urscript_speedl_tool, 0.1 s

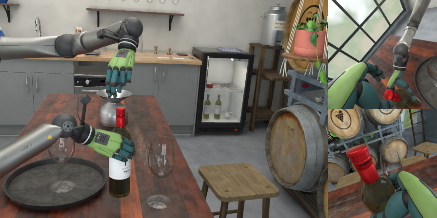R -117 450 1017, 26 62 74, 94 1 -34, 66, tips 15 4 124, 21 84 125, 4 86 125, -12 85 122, -27 82 109. L -138 259 1021, 0 100 -2, 20 2 98, 52, tips 15 -13 124, 23 -80 126, 6 -81 125, -10 -40 66, -22 -39 60. Camera 1425, 2 29 96, 100 -6 0

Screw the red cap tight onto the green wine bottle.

speedl(in_tool([0.000, 0.000, 0.000, 0.00, 0.00, 0.00]), a=5) # right
rq_move(119) # right
set_thumb([0.000, 0.000, 0.000]) # right
set_index([0.000, 0.000, 0.000]) # right
set_middle([0.000, 0.000, 0.000]) # right
set_ring([0.000, 0.000, 0.000]) # right
set_little([0.000, 0.000, 0.000]) # right
speedl(in_tool([0.000, 0.000, 0.000, 0.00, 0.00, 0.00]), a=5) # left
rq_move(116) # left
set_thumb([0.000, 0.000, 0.000]) # left
set_index([0.000, 0.000, 0.000]) # left
set_middle([0.000, 0.000, 0.000]) # left
set_ring([0.000, 0.000, 0.000]) # left
set_little([0.000, 0.000, 0.000]) # left
